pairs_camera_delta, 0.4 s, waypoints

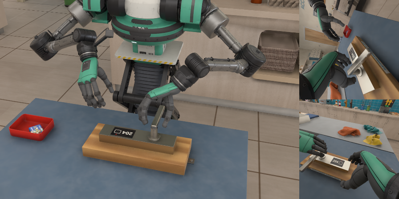R -146 -12 1129, 47 81 35, -27 51 -82, 73, tips 15 3 124, 21 91 126, 4 90 125, -12 91 122, -27 93 108. L 18 70 1069, -14 98 9, 97 16 -18, 47, tips 15 -16 125, 21 -77 126, 4 -78 125, -12 -75 121, -29 -77 110. Base. Camera 752, 1 -85 -53

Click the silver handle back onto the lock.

R: position x=-2 y=-4 z=+2 grip=-1 thumb thumb_x=+0 thumb_y=+0 thumb_z=+0 index index_x=+0 index_y=+0 index_z=+0 middle middle_x=+0 middle_y=+1 middle_z=+0 ring ring_x=+0 ring_y=+0 ring_z=+0 little little_x=+0 little_y=+0 little_z=+0 | L: position x=+0 y=-6 z=-4 grip=+2 thumb thumb_x=+0 thumb_y=+1 thumb_z=+0 index index_x=+0 index_y=-1 index_z=+0 middle middle_x=+0 middle_y=-1 middle_z=+0 ring ring_x=+0 ring_y=-4 ring_z=+0 little little_x=+1 little_y=-3 little_z=-1 | base forward=+0 left=-1 turn_left=+0.0
